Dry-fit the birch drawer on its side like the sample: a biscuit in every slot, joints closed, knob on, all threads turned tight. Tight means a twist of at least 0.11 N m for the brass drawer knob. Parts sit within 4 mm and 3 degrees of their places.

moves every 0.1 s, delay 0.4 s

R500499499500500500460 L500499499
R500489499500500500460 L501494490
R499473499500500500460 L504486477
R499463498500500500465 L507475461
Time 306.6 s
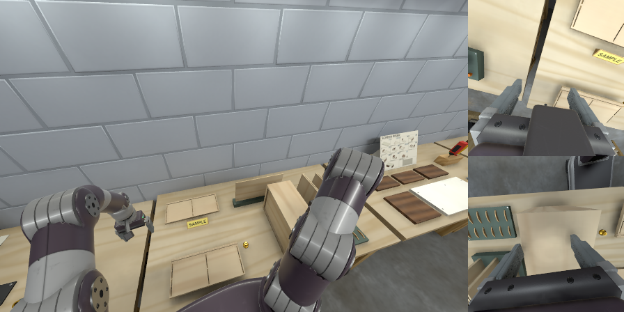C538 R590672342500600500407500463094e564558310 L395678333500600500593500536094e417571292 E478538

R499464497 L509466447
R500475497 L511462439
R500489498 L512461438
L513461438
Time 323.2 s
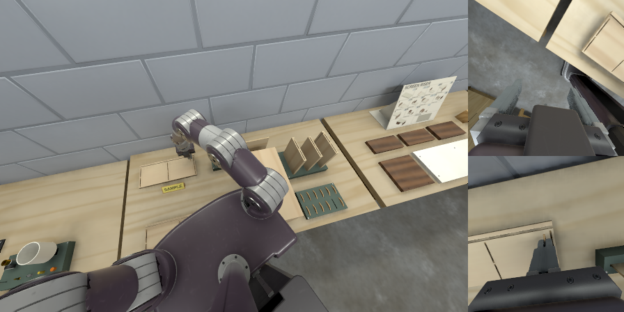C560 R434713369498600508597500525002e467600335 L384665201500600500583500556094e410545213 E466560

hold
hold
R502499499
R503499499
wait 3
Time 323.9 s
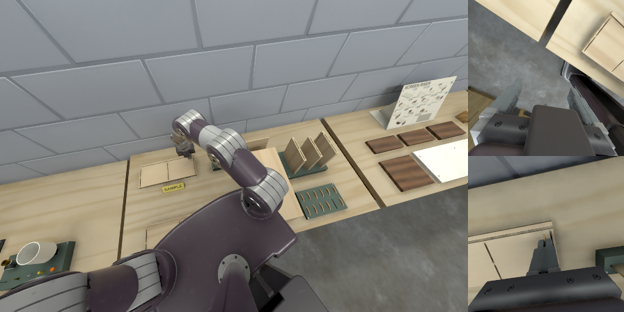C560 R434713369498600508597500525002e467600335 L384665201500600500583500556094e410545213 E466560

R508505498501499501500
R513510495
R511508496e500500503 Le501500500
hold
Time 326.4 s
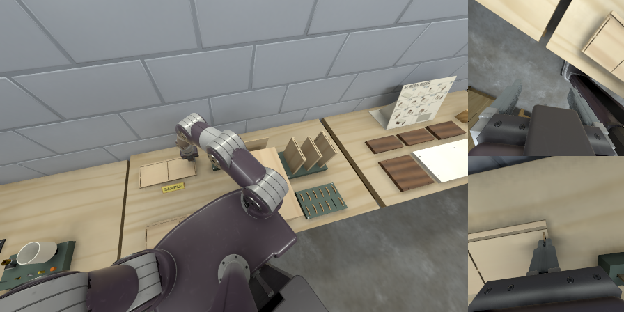C560 R437721368497600509597500526005e466605336 L384665201500600500583500556094e410545213 E466560

R502484499500501500500
R505469497500502500500
R514458490499508498500
R526454482499516496500
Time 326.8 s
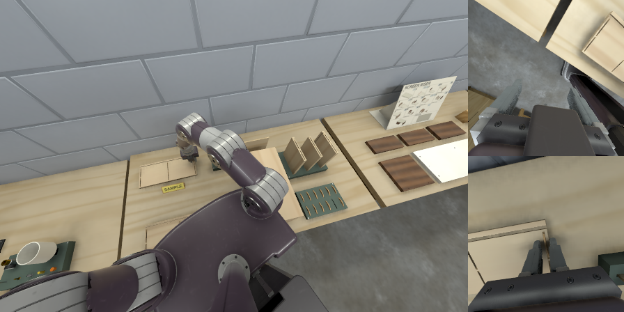C560 R438721367498600508597500526018e467605336 L384665201500600500583500556094e410545213 E466560

R537452474498521494500
R544452470498523494500
R549453468499523494500
R551455468499521495500
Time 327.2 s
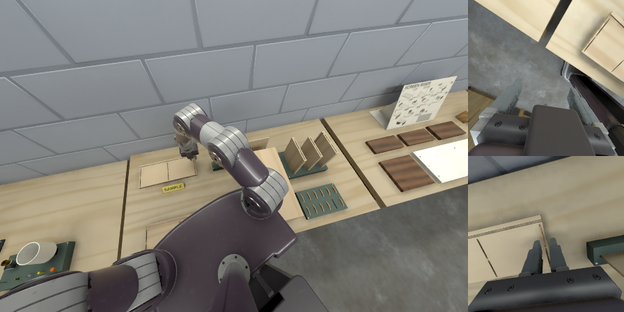C560 R441708365500600508598499518018e468594335 L384665201500600500583500556094e410545212 E466560

R554457469500519496500
R556460470500519497500
R558463470500520497500
R560466470500521497500
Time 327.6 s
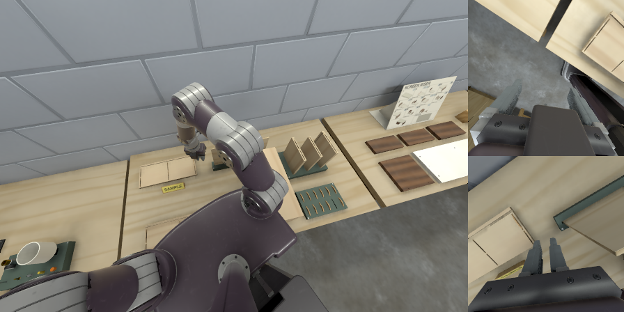C560 R459689353509599506599492486018e475571328 L384665201500600500583500556094e410545213 E466560

R562470471500522497500
R564473473499525498500
R567477473499530499500e547479471
R567481474500534499500
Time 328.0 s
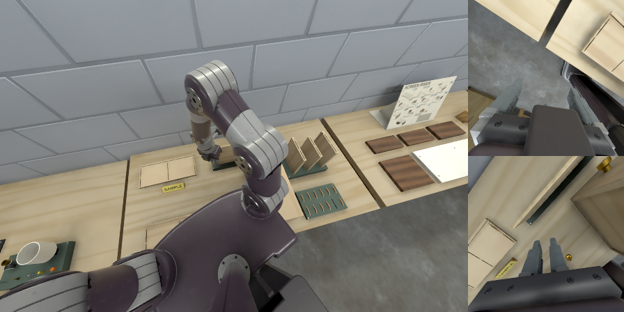C560 R481672340513599504591490460018e490553319 L384665201500600500583500556094e410545213 E466560

R566486476500539499500
R564489478500543499500
R560493480500545499500
R557496482500545499500
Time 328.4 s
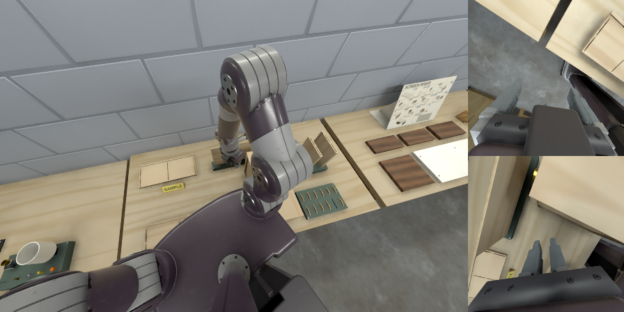C560 R507661329514599498569489429018e509540308 L384664201500600500583500556094e410544213 E466560

R556500484500546499500
R558502485500546499500
R560505486500545498500
R563507487500542498500
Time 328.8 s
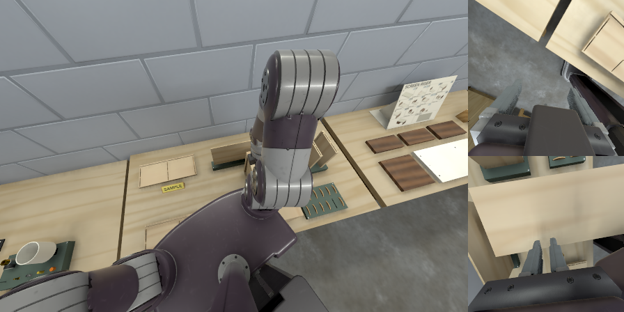C560 R532657321509599492516490402018e523536299 L384664201500600500583500556094e410544213 E466560

R566511487501538498500
R569515487501535498500
R569519488501530498500
R569521490501524498500
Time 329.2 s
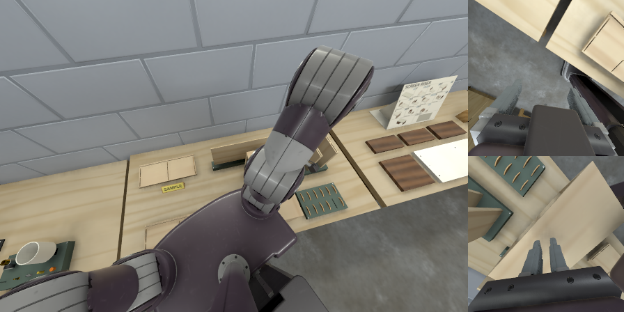C560 R559659314501599489448491415018e539538301 L384664201500600500583500556094e410544213 E466560

R568524491502520498500
R568527491502517498500
R567530492502513497500
R565531493502511497500
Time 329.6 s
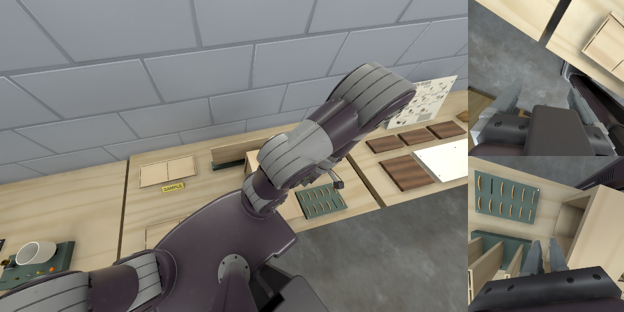C560 R583666309497600491419492442018e555544301 L384664201500600500583500556094e410545213 E466560

R564534494502510497500
R564536495502509497500
R562538495502507497500
R559539496502506497500
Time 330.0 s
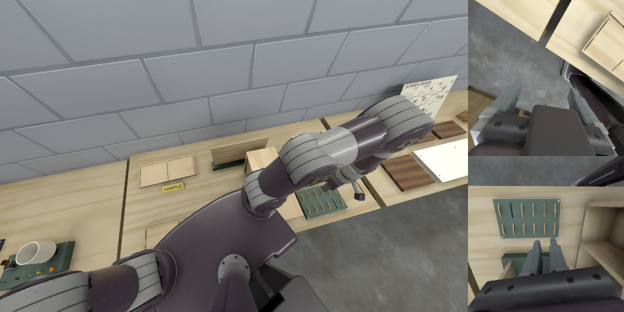C560 R610678305496600495408494461018e576558300 L384664201500600500583500556094e409545213 E466560

R549543497502505497500
R536545498502503498500
R520540499501502498500
R509530500
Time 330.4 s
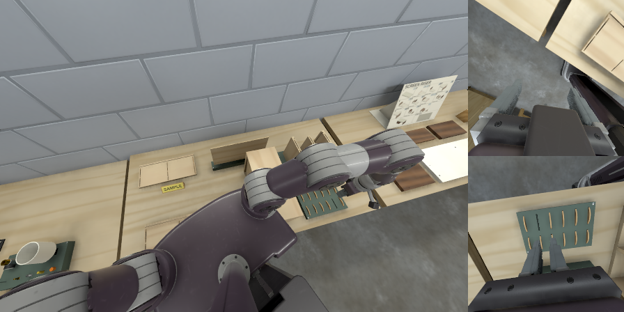C560 R636694303497600498404497472018e592578297 L383664201500600500583500556094e409544213 E466560

R502516500
R500505500
hold
hold
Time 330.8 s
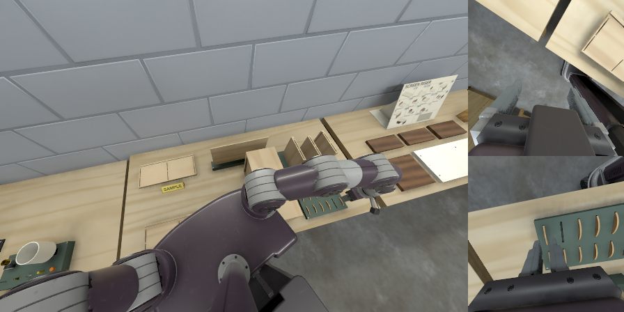C560 R648711302498600500403498476018e599603296 L383664201500600500583500556094e409544213 E466560

hold
hold
R498499501
hold
R498499501
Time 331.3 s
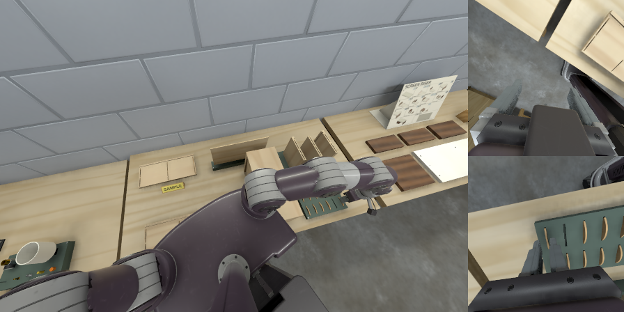C560 R649714302499600500403499476018e600607296 L383664201500600500583500556094e409544213 E466560

hold
R499499501
hold
R499501500
R498506498
R498510498
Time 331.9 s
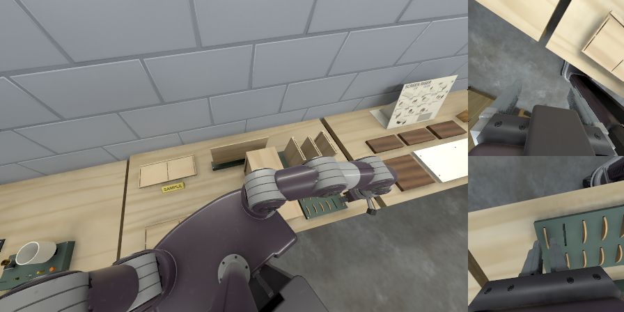C560 R649714302499600500403499476018e600606296 L383664201500600500583500556094e409544213 E466560

R498511499
R498508500
R499503500
hold
hold
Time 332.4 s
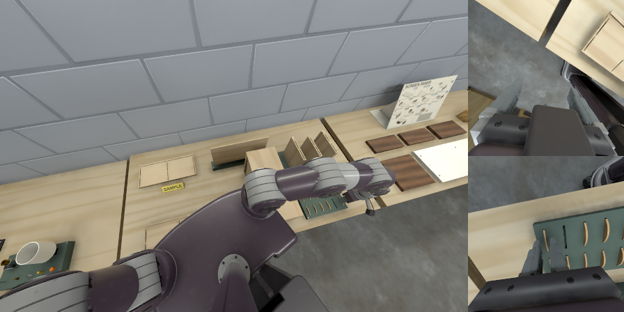C560 R648717301499600500403499476018e600610295 L383664201500600500583500556094e409544213 E466560

R499500500500500499494
hold
hold
hold
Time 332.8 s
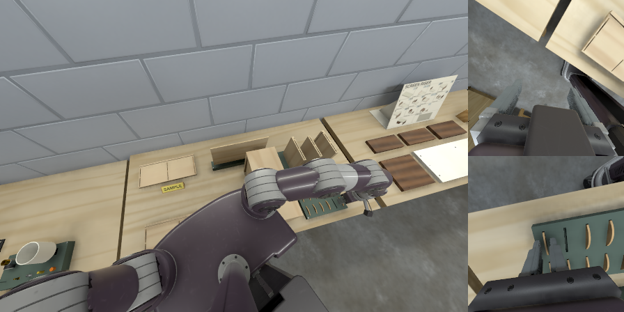C560 R648719301499600500403499476018e600611295 L383664201500600500583500556094e409544213 E466560

R499499501500500500487
hold
hold
hold
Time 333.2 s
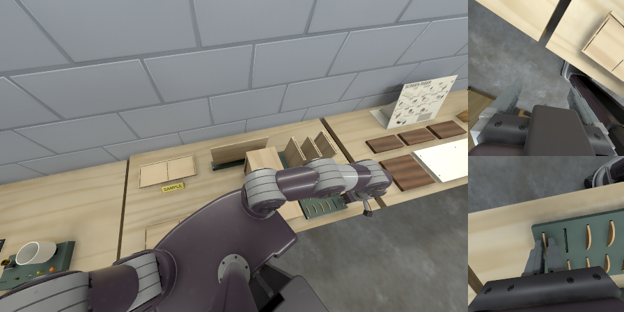C560 R648719301500600500403500476012e600611295 L383664201500600500583500556094e409544213 E466560

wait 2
R499493500
R499486500
R497475501500499500500
R491466502500497500500
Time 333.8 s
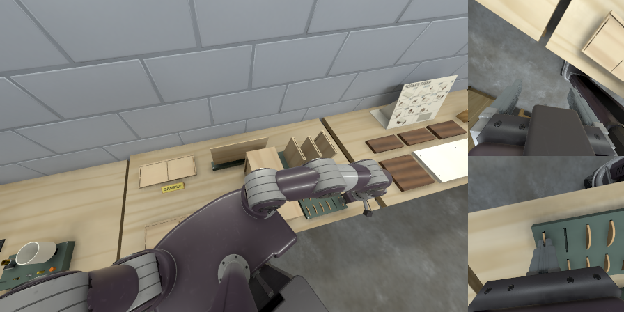C560 R648719301500600500403500476002e600611295 L383664201500600500583500556094e409544213 E466560

R477458505500490501500
R463454509500483501500
R451452511499477501500
R445451512499474501500
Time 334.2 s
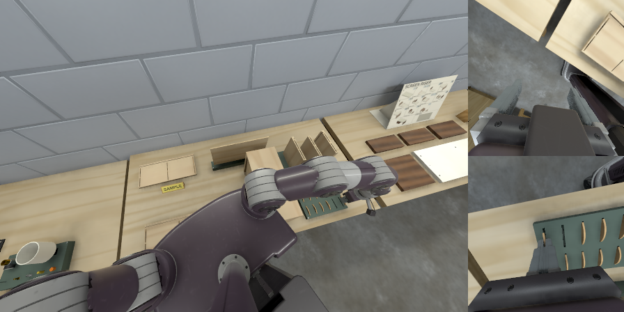C560 R648712301500600500403500475002e600605295 L383664201500600500583500556094e409544213 E466560

R442450513500473501500
R442450513500473501500
R442450513500473502500
R442451513500473502500
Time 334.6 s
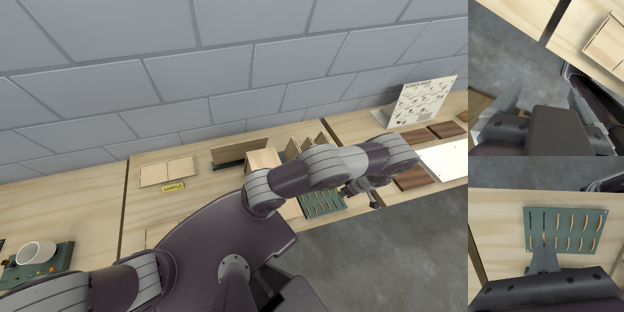C560 R632693305501600500413501451002e593582297 L383664201500600500583500556094e409544213 E466560

R442453514500473502500
R441457514499473501500
R439464514499472501500
R436471514500472502500
